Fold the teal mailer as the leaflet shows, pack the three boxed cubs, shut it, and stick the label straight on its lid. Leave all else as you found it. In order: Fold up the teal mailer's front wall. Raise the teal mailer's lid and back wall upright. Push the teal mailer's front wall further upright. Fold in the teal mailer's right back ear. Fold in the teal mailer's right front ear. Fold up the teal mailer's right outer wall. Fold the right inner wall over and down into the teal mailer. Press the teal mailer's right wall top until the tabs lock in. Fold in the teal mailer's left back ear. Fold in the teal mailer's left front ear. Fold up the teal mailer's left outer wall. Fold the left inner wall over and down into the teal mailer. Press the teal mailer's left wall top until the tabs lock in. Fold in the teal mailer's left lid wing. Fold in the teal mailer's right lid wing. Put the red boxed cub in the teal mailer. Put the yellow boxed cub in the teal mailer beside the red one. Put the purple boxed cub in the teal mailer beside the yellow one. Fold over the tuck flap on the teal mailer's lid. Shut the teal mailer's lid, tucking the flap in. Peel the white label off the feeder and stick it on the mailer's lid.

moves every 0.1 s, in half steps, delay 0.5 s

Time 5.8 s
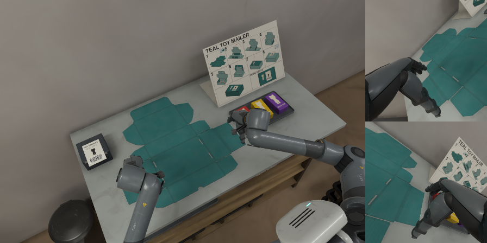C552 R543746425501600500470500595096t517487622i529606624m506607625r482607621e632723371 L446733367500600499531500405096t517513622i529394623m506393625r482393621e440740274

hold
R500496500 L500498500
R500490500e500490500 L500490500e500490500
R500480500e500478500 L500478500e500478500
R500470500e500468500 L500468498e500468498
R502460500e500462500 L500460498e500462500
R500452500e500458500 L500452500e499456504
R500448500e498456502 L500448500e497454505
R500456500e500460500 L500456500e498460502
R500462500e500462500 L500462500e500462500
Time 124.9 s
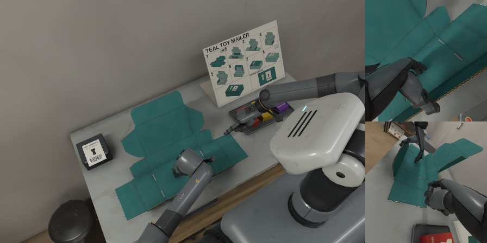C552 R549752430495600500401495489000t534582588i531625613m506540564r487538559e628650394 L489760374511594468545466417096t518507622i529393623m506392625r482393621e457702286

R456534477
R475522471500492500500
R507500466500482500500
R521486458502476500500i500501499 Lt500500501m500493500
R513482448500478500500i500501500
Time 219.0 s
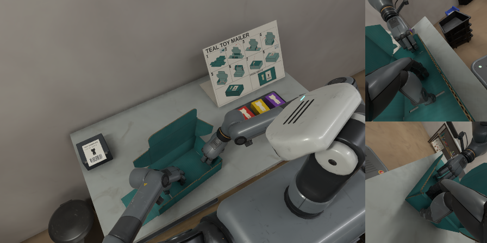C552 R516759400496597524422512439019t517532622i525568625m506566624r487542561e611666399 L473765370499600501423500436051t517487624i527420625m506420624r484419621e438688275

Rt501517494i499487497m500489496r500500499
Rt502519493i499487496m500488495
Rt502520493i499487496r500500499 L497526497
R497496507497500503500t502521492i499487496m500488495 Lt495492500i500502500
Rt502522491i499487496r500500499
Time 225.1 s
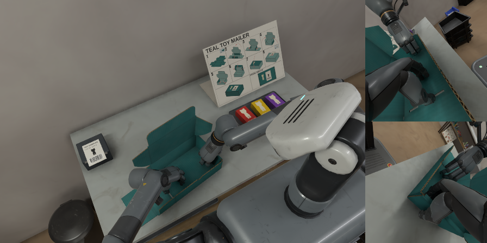C552 R515762401509594534425528440023t517527624i525566625m506566624r487540566e605668399 L473765370499600502423501436049t517486623i526422625m506419624r484419621e438688275

hold
Rt500502500i500495500m500496500 Lt502493500
Rt500498500i500500499m500496500 L499526494
Rt500498500m500496501 Li500501500
Rt500501500i500499500m500501500
Rt501513497i499493499m500497498r500500499 Li500500501
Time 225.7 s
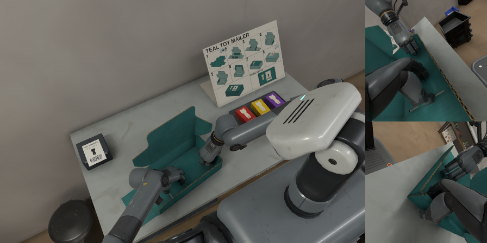C552 R515763401509594534425528440018t517530624i525564625m506563624r487540566e605668399 L473765370499600502423500436049t517486623i526421624m506419624r484419621e438688275

Rt502523492i499488497m500492495r500500497 Lt502494500
Rt503528489i499485495m500487494
Rt503525490r500500497
Rt503525490i499487495r500500497 Li500499500
R496500501i499491496m500494497r500500497
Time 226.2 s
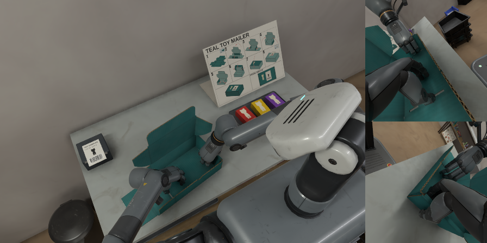C552 R515763401508594534425528440016t517530624i525563625m506562624r487540566e605668399 L473765370498600501423500437049t517485623i526421624m506419624r484419621e438688275

Lt501494500i500498500
R497498503497502505500i499492497r500500497 Li500498501
R497498503495502507500r500500497 Lt501495500
R497496503494500508500r500500497
R498494502494500508500t503525490m500495498r500500497
R499494504494502510500r500500497 Li500497500
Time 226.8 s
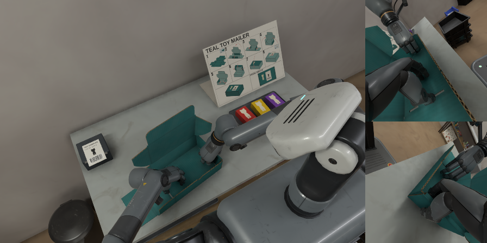C552 R516763401509594534425529440005t517534622i524556623m506555622r487542563e605668399 L473765370499600502423500437049t517486623i526421625m506419624r484419621e438688275

R499494504492502510500r500500498 Lt502496500
R499492504492502510500t503526489m500496498r500500498
Lt502497501i500497501
R499496504r500499499
hold
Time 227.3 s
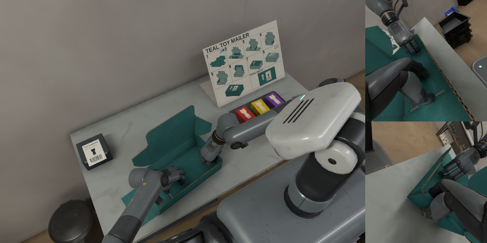C552 R516762401505595530424523439005t517534623i524556623m506554622r486544562e607667399 L473765370499600502423500437049t517486623i526421625m506419624r484419621e438688275

Rr500499499
Lt501498500
Li500496500
Li500495500
hold
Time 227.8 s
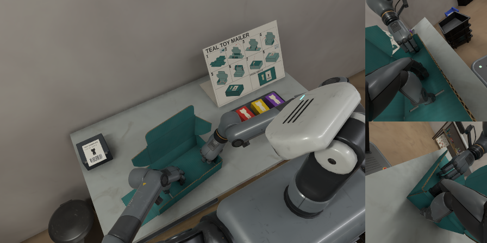C552 R515762401501596528423519439005t517534623i524555623m506554622r486547562e608666399 L473765370499600502423500437049t517485624i526421625m506420624r484419621e438688275

Lt501499500
R499500504496502501500
R499502504493502497500
R499502504495504495500m500496498 Lt501500500
R498502502 Li500495501
R498500502496502501500
hold
Lt501501500
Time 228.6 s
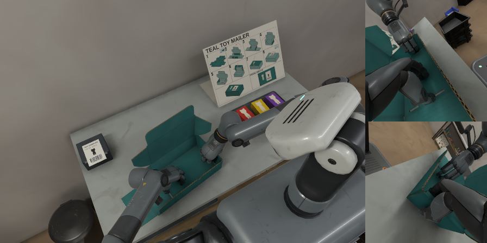C552 R516762401502596527423518439005t516534623i524555623m506555622r486547562e608666399 L473765370499600502423500437049t517485624i527421624m506420624r484419621e438688275

hold
Li501494501
R498504502m500496499
R498516502
R498520502 Lt501501501
Li501493500
Rm500498499 Lt501502501
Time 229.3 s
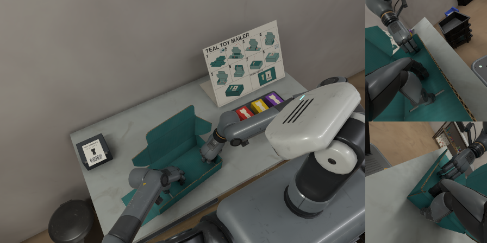C552 R516762401504596526423520439005t516534623i524556623m506555622r486547562e607666400 L473765370499600502423501437049t517486623i526421625m506420624r484419621e438688275

R500518502
Rr500499499 Li501493500
R500516502t502513496i500497499m500499500r500499500
R501510504497502497500t500499500i500499500m500499500r500500501 Lt501503500
R501508504i500501500m500501500r500500501 Li501492500
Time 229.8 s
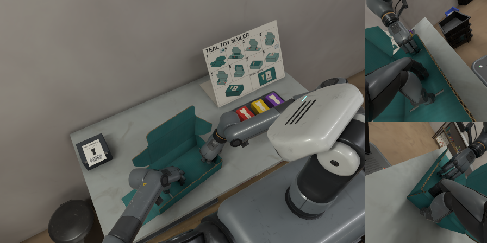C552 R515763401503596527423519439005t516534623i524555623m506554622r486547562e606667399 L473765370499600502423500437049t517485624i526421625m506420624r484419621e438688275

R501508504t500499500i500502500m500502500
R503506503t500499500i500503500m500503500 Lt501504501i501492501
R503504503t500498500i500503500m500503500r500500499
R503504503t500496500i501507501m500508501r500497501
Ri501507501m500508502
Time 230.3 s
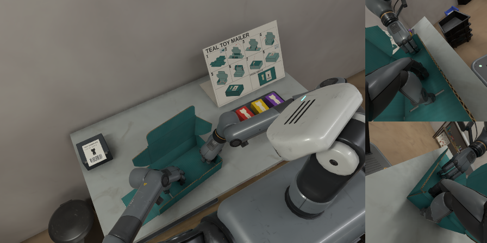C552 R515763401505596527423520440007t516532623i524555623m506555622r486547562e606667400 L473765370498600502423500437049t517485623i527421624m506420624r484419621e438688275

R503492503r501493503 Lt501505500
R503470505495500497500i500503501
R502446508491502496500m500501501 Lt500506500
R500426510485504495500m500501501r500495501
R508430508477504497500r500499501 Lt500506501
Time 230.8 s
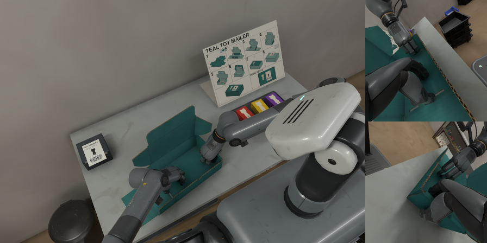C552 R515763401505596526423520440016t516529623i525561623m506561623r486546563e606667400 L473765370499600502423500437049t517485624i527420625m506419624r484419621e438688275

R523448511473502500500 Li501491500
R525470511478502501500r500502500e520478500 Lt500506501
Re508488500 Li501491500
R498500502
hold
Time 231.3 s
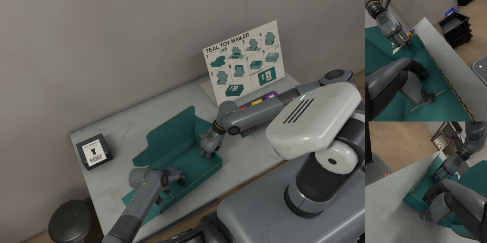C552 R517748402508598516422516439023t516527623i525566625m506566625r487538567e609658402 L473765370499600502423501437049t517486623i526421625m506419624r484419621e438688275

Li501493500
R498510502 Lt500499500i500501500m500501500r500505500
R498522502 Lt500495499i500504500m500502500
R498528502 Lt500494499i500505500
R499530504 Lr500502500
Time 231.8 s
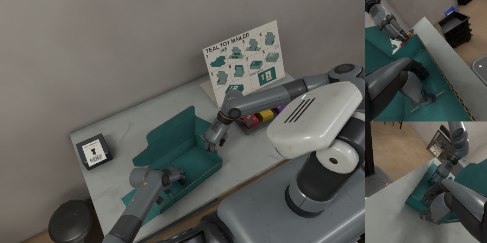C552 R520744403507600506421509439023t516527623i525566625m506566625r487540567e612655402 L473765371498600502423500437051t517487624i527419625m506419624r484419621e438688275

R501536506i500504502 L496526493t501495500
R504542509i501506502m500504501 Lt501497500i500504500m500499500
R507542511i501508503m500506502 Lt501499500i500503500
R509542512i501511504m500507503
Ri501513504m500508503 Lt501500500i500502500
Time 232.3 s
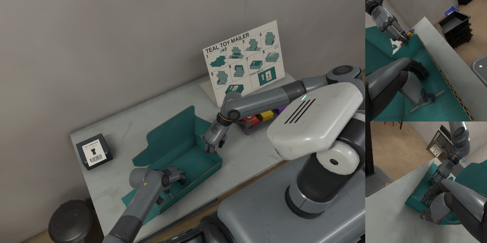C552 R520746402507600506422509439020t516527623i525562623m506564624r487540567e611657402 L473765370499600502423500436050t516486623i527418625m506421624r485424621e438688275

Ri501514505m500509504
Ri501516505m500510504 L497526497t501501501m500499500
Ri501517505m500511504 Lt501500501i500503500m500501500r500501500
Ri502518505m500511504
Ri502519505m500503501 Li500502500
R505530513i502521506m500496499 L494506501
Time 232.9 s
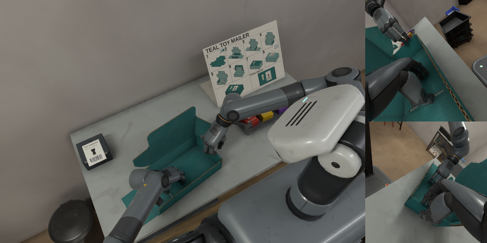C552 R519746401506600505421507439017t516527623i525559622m506562622r487540567e610658401 L473766370499600503423501436050t516486623i527418624m506420624r485425621e439688275

R500508518i502522505m500494498 L492470512497498497500m500499500
R484494512509498496500i502522504 L471440507499494496500
R464484494521496493500i501509500 L436434478502488498500t501501500r499494500
R450480470533496493500i499490498 L408444447503482497500t500501500
R441492458541496491500i499486498e441500511 L397448433505482495500t500501500
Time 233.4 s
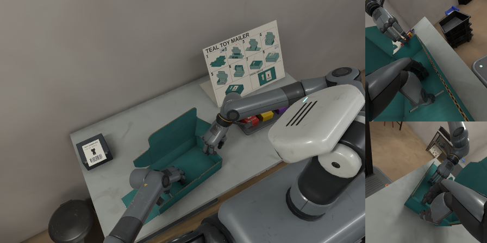C552 R519746401506600505422507438022t516527623i525560622m506572626r487540567e610658402 L473765370498600502423500436049t515486623i527419624m506421624r485426621e438688275

R441518466536496496500i499489498e436518506 L394458431503480495500
R446552489523496503500 L392474438502478498500
R457572510511496504500 L391492443500478498500
R464572520505498503500 L389504443500478498500i500499500
R470564523 L396512466500480500500
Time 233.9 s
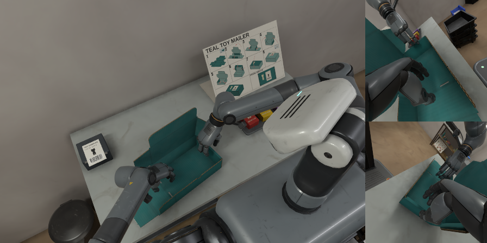C552 R513744402511598518424520439029t516527623i526577627m506566624r487540567e605656403 L461753366500600502429502430049t517486624i527421624m506420624r485421621e433678266

R476556522498500500500 L406512511502484500500e497516523
R486548518498502498500 L417508558502488500500
R494542512 L425506595504492499500
R504534507 L449506585502496500500
Ri501508503 L479504546500498500500
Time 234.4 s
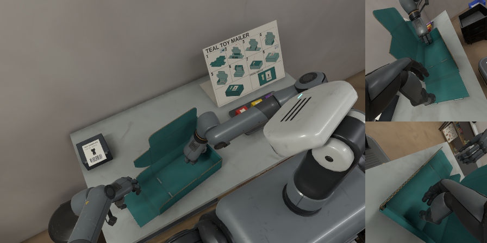C552 R499756400511592536426532441023t516527623i525566625m506566624r487540567e590665402 L431746349502600505444506417050t517486624i527421624m506420624r484420621e431662249

Ri501512504m500502501 L495504513
Ri501514505
Ri501516505m500503502
Ri501517506 L499502504
Ri502519506m500503502
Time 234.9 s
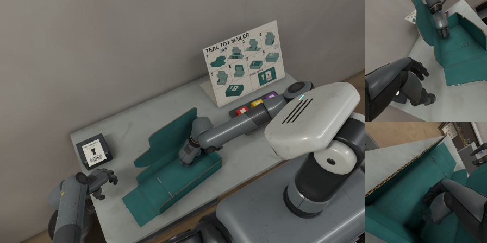C552 R494765402511593535425531441018t516527623i525557621m506564624r487540567e583670400 L410748363503600508453509412050t517486624i527420624m506420624r484420621e430672265

Ri502521505m500503501 L496504509
Ri502523505m500503501
R511528512i502524504
Ri502526504 L497504505
Ri502528504
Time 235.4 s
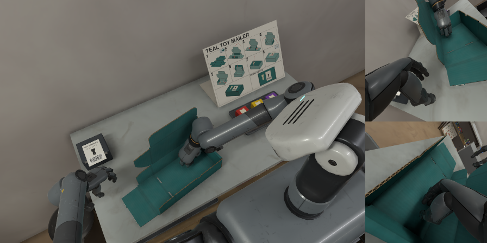C552 R494765402510593535425531441018t516527623i525557622m506565624r487540567e583670400 L410748364503600508453509412050t517486624i527420624m506420624r484420621e430672266

Ri503529504 L499504504t503498500i500497500m500503500r500503500
R508530510i503530504 Lt513484500i501491500m500506502r501507501
Ri503531503m500501500 Lt514482499i501488500m500511497r501511498
Ri503532503 Lt512474494i501488499m500511497r501511498
R508530510502500498500i503534503 Lt506473489i501488498m500511496r501511497
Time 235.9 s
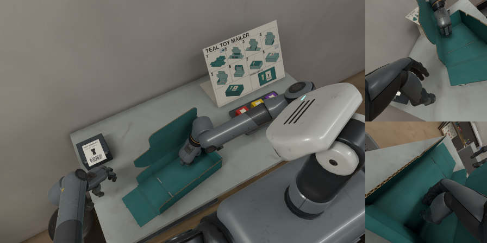C552 R495765402510593535425531441019t516527623i525559623m506567625r487540567e583670400 L409748364503600508453509412050t517486624i527420624m506420624r484420621e430673267

Ri503534503 Lt503474488i501488498m500511496r501511496
Ri503534503 Lt502476484i501488497m500511495r501511496
Ri503535503m500499500 L495504505t501478483i501488497m500510495r501510496
Lt500482484i501488496m500510494r501510495
Ri503536503 L497504505t500486488i501489495m500509494r501510495
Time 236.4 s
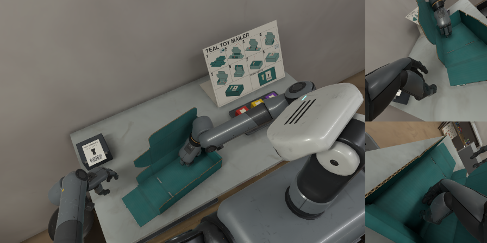C552 R495765402510593535425531441021t516527623i525560623m506568625r487540567e583670400 L409748364503600508453509412024t532460619i528405624m506433622r486433619e430673266

Rm500499500 Lt500489491i501490495m500509493r501509494
Ri503536502 Lt500491493m500508493r501509494
Ri503537502 Lt500494497m500508493r501509493
Li500498499m500508492r501508493
Ri504538502 Lt500499498m500507492r501508493
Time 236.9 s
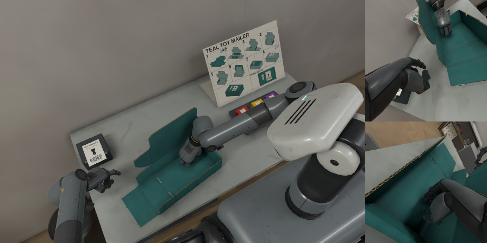C552 R495764402510593535425531441021t516527623i525561623m506567625r487540567e583670400 L409748364503600508453509412000t534429598i530387619m506448615r487448613e430673266

Ri504538501 Lt500499497i500498500m500507492r500507492
Ri504539501 L494506508m500506492r500507492
L494508508i500497498m500506491r500506492
Lt500500499i500497498m500505491r500506492
Li500496497m500504491r500505491
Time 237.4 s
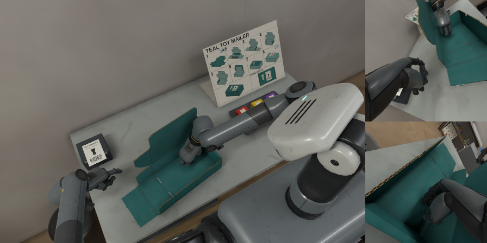C552 R495764403510593535426531441021t516527623i525562623m506566625r487540567e584670400 L409748364503600508453509412000t534419591i531379615m506462602r488463602e430673266

Lm500502493r500505491
L499516504m500501494r500503492
L509552502496500501500m500500495r500501494
L519576504494498501500m500499496r500500496
L534566515494498501500m500499497r500499496
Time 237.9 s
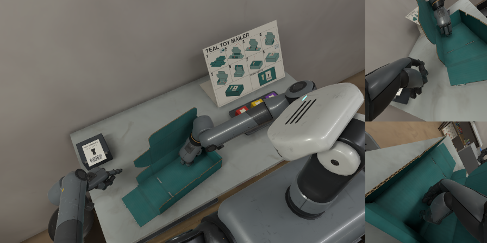C552 R495764403510593535426531441021t516527623i525562623m506566625r487540567e584670400 L409748364502600508453509412000t534418588i531376614m506470590r489472590e430673267

L542544523m500499497r500499496
L548534524500502500500m500499497r500499496
L546528512500506500500m500498497r500499496e502508502
L536516488500516500500m500498497r500499497
L527506467500522500500m500498497r500499497
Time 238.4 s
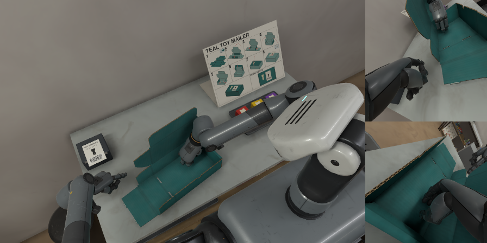C552 R495764403510593535426531441021t516527623i525562623m506566625r487540567e584670400 L413759364502600506454506411000t534418588i531375614m506471581r489476580e432677268

L539504465500522498500i500497498m500498497r500499497
L550502476498516498500i501495497m500498497r500499497
L557502491498504498500m500498497r500498497
L560504503500492500500i501496496m500498497r500498497
L561504515500486500500m500498497r500498497
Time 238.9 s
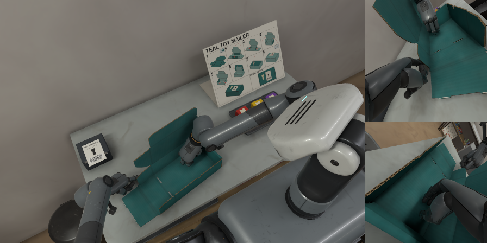C552 R495764403510593535426531441021t516527623i525562623m506566625r487540567e584670400 L426765363501600506445505417000t534418588i531375613m506468575r488474573e433679267

L557504526500480498500i501496496m500498497r500498497
L553504537500476498500m500498497r500498497
L543504548500476498500m500498497r500498497
L526502560500478498500m500498498r500498498
L511504559500484500500m500497498r500498498
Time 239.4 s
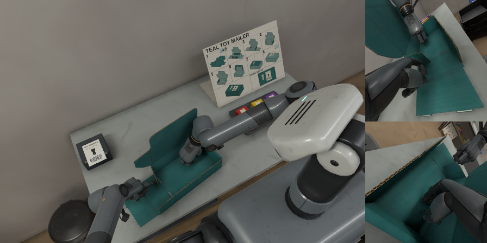C552 R495764403510593535426531441021t516527623i525562623m506566625r487540567e584670400 L440765359501600505443505418000t534418588i531373612m506466571r488471569e434678262

L500504537500492500500m500497498r500498498
Lr500498498
Lr500498498
L492506494r500498498
L487504460500502500500r500498498
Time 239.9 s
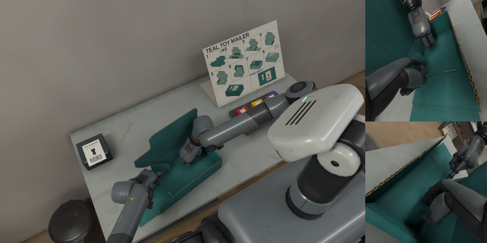C552 R495764403510593535426531441021t516527623i525562623m506566625r487540567e584670400 L452765372501600505462505408000t534418588i531373612m506462566r488468564e440688265

L475504434500508500500i501496497r500498498
L449506436498518500500r500498498
L430506442498522498500i500498499
L432504433500520498500i500503502
L445502418500514498500i499505504
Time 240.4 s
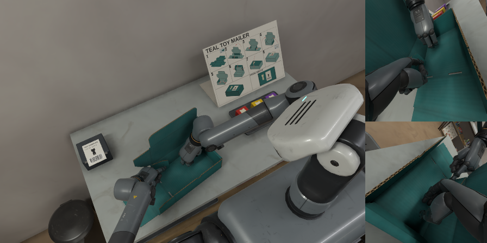C552 R495764403510593535426531441021t516527623i525562623m506566625r487540567e584670400 L452764369501600506462505407000t534418588i531372611m506460565r487465561e440687262

L457502407498510498500
L477504407498506500500
L515512413498500500500
L550516419498494498500
L563516424498492498500
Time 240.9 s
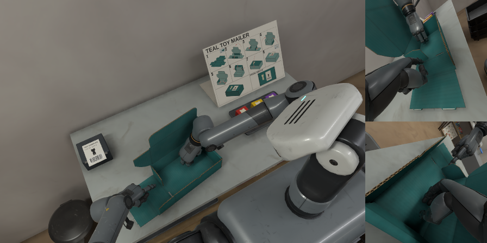C552 R495764403510593535426531441021t516527623i525562623m506566625r487540567e584670400 L438764351501600506449506414000t534418588i532371611m506460565r487463559e433673256

L561512443
L552508494500502498500
L535504539500508498500
L511500557500510498500
R506532507 L486500558
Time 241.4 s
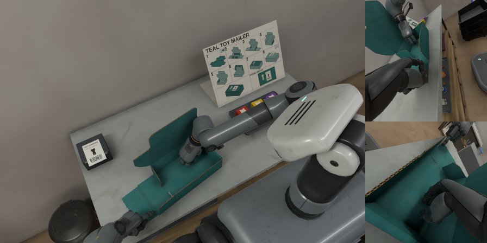C552 R495764403510593535426531441021t516527623i525563623m506566625r487540567e584670400 L444766323501600505449505414000t534418588i531374613m506460565r487463559e435658239

R503532505 L470500556498504500500
L462498558498506500500
L467498565500508500500i500497498
L477500563500510500500i501496497
L488502538
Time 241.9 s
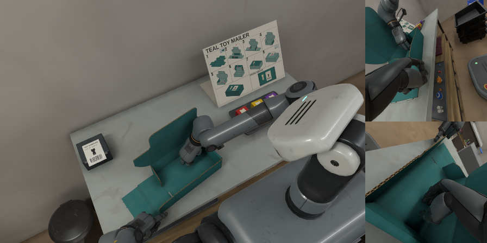C552 R495764403510593535426531441021t516527623i525563623m506566625r487540567e584670400 L451766329502600505445506417000t534418588i531374613m506460565r487463559e435663241

Li500496497
Li500496497
Li500496497
hold
L497504507500500498500i500498499
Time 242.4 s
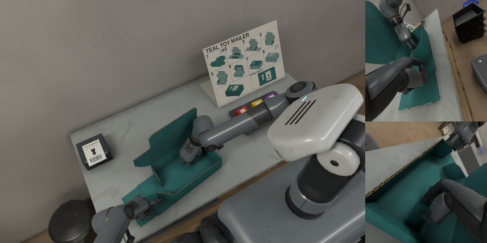C552 R495764403510593535426531441021t516527623i525563623m506566625r487540567e584670400 L445765343502600505439505421000t534418588i532372611m506460565r487463559e433670250

Li500500499
Li500500499
L495504507i500499500
L497504531500508500500
L503502559500518500500
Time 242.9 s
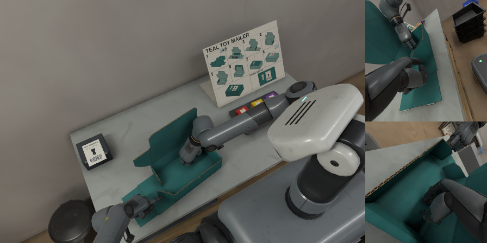C552 R495764403510593535426531441021t516527623i525563623m506566625r487540567e584670400 L445765343502600505439505421000t534418588i532369609m506460565r487463559e433670250

R503532505 L516502570498524500500
R506532507 L527502568498524500500
R505532505 L540504552500522500500
L551504536500518500500
R503532505 L561506515500510498500
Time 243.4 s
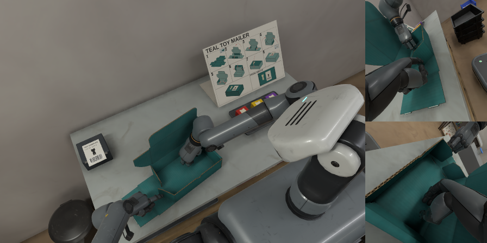C552 R495764403510593536426531441021t516527623i525563623m506566625r487540567e584670400 L446765346502600506436506423000t534418588i532370609m506460565r487463559e433671252

L561506499e503504497
L538506496
L510504500
hold
L493504504
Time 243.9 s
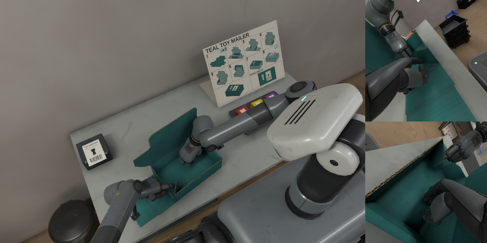C552 R495764403510593535426531441021t516527623i525563623m506566625r487540567e584670400 L459765359503600505422505438000t534418588i532370609m506460565r487463559e434680266

L461502507498498500500
L426502506498492500500
L415502488500486500500
L420502463498482498500
L433496456490470502500
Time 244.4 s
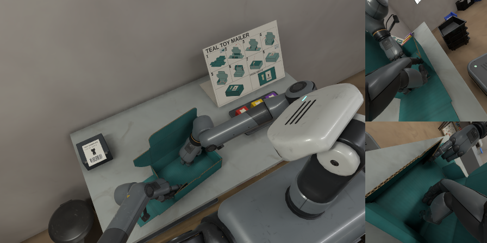C552 R495764403510593535426531441021t516527623i525563623m506566625r487540567e584670400 L464765358503600505422506438000t534418588i532370609m506460565r487463559e434680265

L446490461482456504500
L451488466479450505500
L452486468479448505500
L453486465479446505500
L453488463479446505500
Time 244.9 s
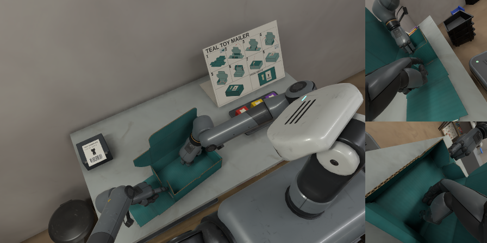C552 R495764403510593535426531441021t516527623i525563623m506566625r487540567e584670400 L446765353502600503430504428000t534418588i532369609m506460565r487463559e433676261

L451488466477446505500
L449488466477446505500
L449488466479446505500
L454488467479450505500
L469494480486468503500
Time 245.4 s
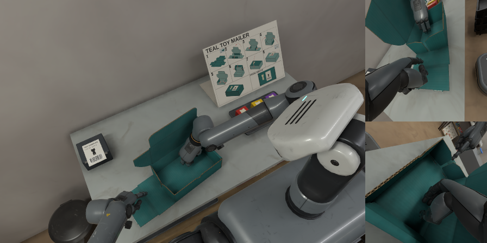C552 R495764403510593535426531441021t516527623i525563623m506566625r487540567e584670400 L434760341500599485472485405000t534418588i532369609m506460565r487463559e431665251

L485500497494488501500
hold
hold
Li500503503
Li500504503
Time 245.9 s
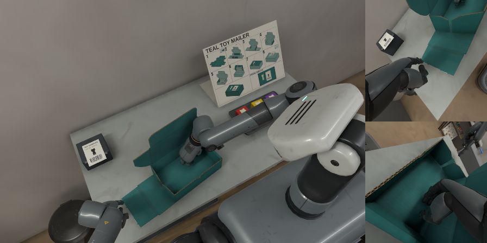C552 R495764403510593535426531441021t516527623i525563623m506566625r487540567e584670400 L422755330506594468519467408000t534418588i532369609m506460565r487463559e432661245

hold
hold
Li500498498
hold
hold
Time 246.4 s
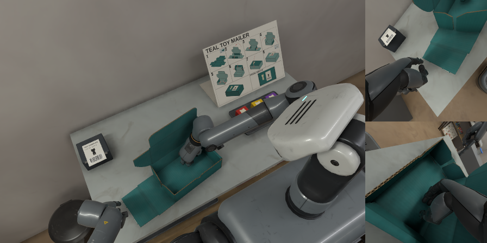C552 R495764403510593535426531441021t516527623i525563623m506566625r487540567e584670400 L422755330506594467522466408000t534418588i532370610m506460565r487463559e432660245

Li500496497
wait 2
R504532507492504492500
R502532508484508483500 L495508503
R501530506481510480500 L491528504
R503530503482508482500 L489548505
R504528499489506488500 L491550506
L495540505
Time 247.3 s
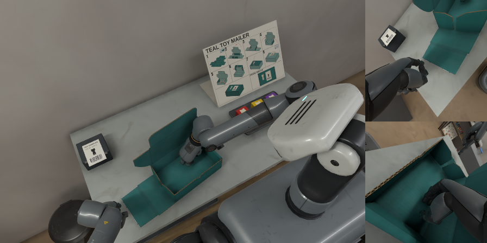C552 R495764403511593535426531441021t516527623i525563623m506566625r487540567e584670400 L422755330506594467522466408000t534418588i531375613m506460565r487463559e432660245

R505528497 L499522504i500497498
R505528497500500498500 L500518500i501495497
Rm500501500
Ri503535501 Li501496497
L500514502492500500500
